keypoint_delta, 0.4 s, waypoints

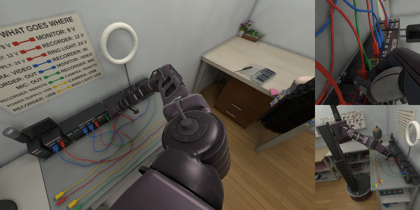R -276 638 436, -44 79 43, -75 -5 -66, 0, tips 26 42 100, 12 54 107, 6 38 52, -9 36 47, -19 35 43. Base. Head -59 52. Camera 698, 0 79 61, 100 0 0

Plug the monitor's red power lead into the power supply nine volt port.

R501502502503499502502499503t483501500i503479494m500500500r500500500l500500501 B500500500
